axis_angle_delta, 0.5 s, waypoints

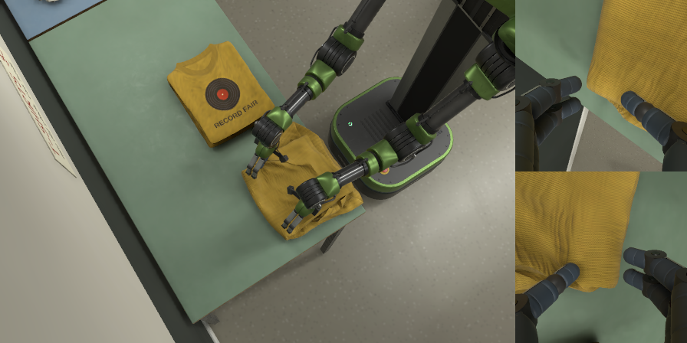R 741 -17 869, 50 21 -84, 77 32 54, 42, tips 0 -30 145, 12 30 146, -12 29 147. L 742 211 870, 54 12 -84, -82 -18 -55, 38, tips 0 28 146, 12 -27 147, -12 -27 147. Base. Camera 1030 483 2715, -15 -25 -96, -84 54 -1

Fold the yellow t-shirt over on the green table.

right position: 0.8 -0.7 6.7; rotation: 0.38 -0.93 0.01 4.8; gripper: 4.2; index: 0.0 0.0 0.0; middle: 0.0 0.0 0.0
left position: 0.8 0.6 6.7; rotation: 0.20 -0.98 -0.01 4.8; gripper: 3.8; thumb: 0.0 0.0 0.0; index: 0.0 0.0 0.0; middle: 0.0 0.0 0.0
base: 0.0 0.0 0.0
